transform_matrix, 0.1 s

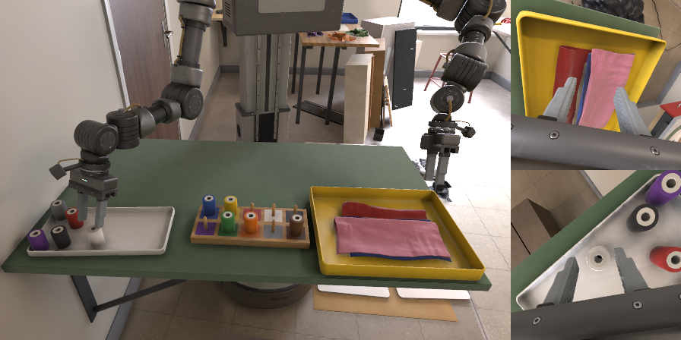R 448 -637 86, 27 -26 -93, -69 -72 0, 47. L 598 252 138, 39 -20 -90, 84 -31 44, 50. Base. Camera 1175 -445 664, -79 26 -55, 30 95 1
right matrix: 0.672 -0.690 0.270 0.448 -0.640 -0.724 -0.258 -0.637 0.374 0.001 -0.928 0.086; gripper: 0.047
left matrix: 0.364 0.844 0.394 0.598 0.930 -0.306 -0.202 0.252 -0.050 0.440 -0.896 0.138; gripper: 0.050
base: 0.000 0.000 0.000

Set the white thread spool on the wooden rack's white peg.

right matrix: 0.666 -0.695 0.270 0.448 -0.642 -0.719 -0.265 -0.640 0.379 0.003 -0.926 0.085
left matrix: 0.364 0.844 0.394 0.598 0.930 -0.306 -0.203 0.252 -0.050 0.440 -0.896 0.138
